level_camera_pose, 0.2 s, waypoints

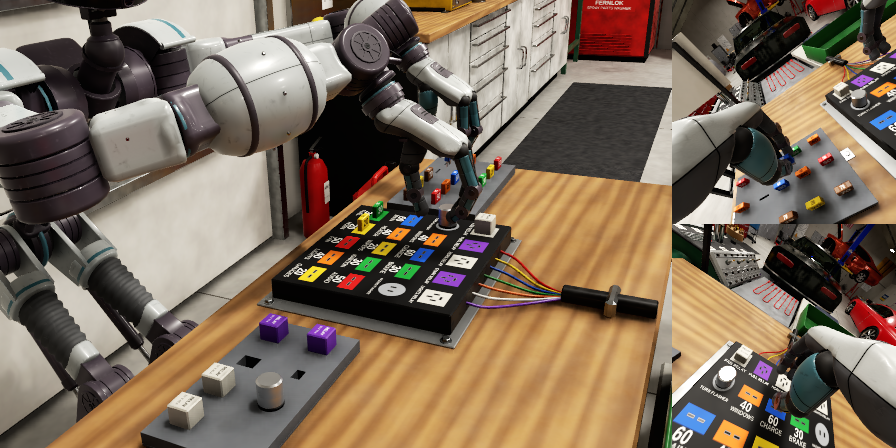R 138 417 1033, 3 100 -2, 89 -4 -45, 32, tips 21 32 153, 34 84 155, 9 84 155. L 195 420 1331, 5 100 -2, -89 5 46, 4, tips 21 -47 153, 33 -71 154, 9 -71 154. Base. Camera 525, -2 39 92, 100 4 0
R534604508503600498589496455032t500500500i500500500m500500500 L549605583505600498411505546004t500500500i500500500m500500500 B500500500

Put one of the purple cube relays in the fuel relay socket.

R525604496503600499589497455032 L542605569504600498411505546000t502485495i500507498m499507497
